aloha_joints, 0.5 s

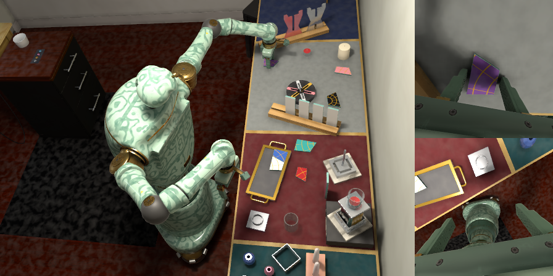R joints 127 33 -100 106 -102 108 -143, 451 -123 249, 0 0 -100, 0 -100 0, 110. L joints 90 98 -104 71 122 -81 -1, 282 714 17, -1 0 -100, 10 -100 -1, 59. Torso joints 274. Base. Camera 912 -750 1635, -37 46 -81, 89 43 -17
[1.579, 1.716, -1.819, 1.232, 2.135, -1.419, -0.013, 0.53, 2.211, 0.576, -1.737, 1.859, -1.780, 1.886, -2.499, 1.00, 0.274, 0.000, 0.000, 0.000]

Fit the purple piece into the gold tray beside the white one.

[1.587, 1.741, -1.763, 1.271, 2.126, -1.489, 0.037, 0.38, 2.211, 0.578, -1.737, 1.861, -1.780, 1.886, -2.499, 1.00, 0.274, 0.000, 0.000, 0.000]
